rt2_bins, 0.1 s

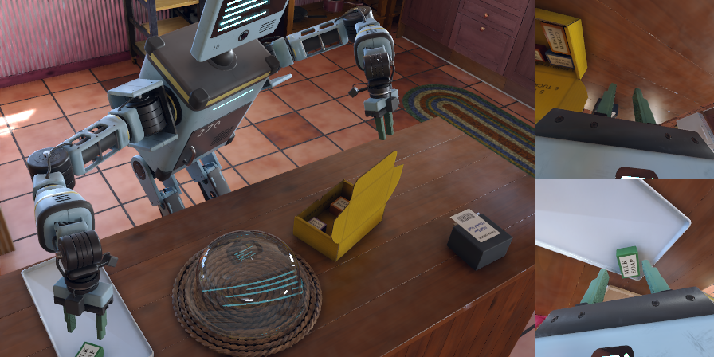R 440 -723 85, 10 -18 -98, 88 47 0, 59. L 559 255 192, 34 0 -94, 2 100 1, 30. Base. Camera 1181 -1027 1104, -50 60 -63, 74 67 5

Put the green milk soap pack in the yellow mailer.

0 128 125 128 128 128 128 118 128 128 128 128 128 128 186 128 128 128
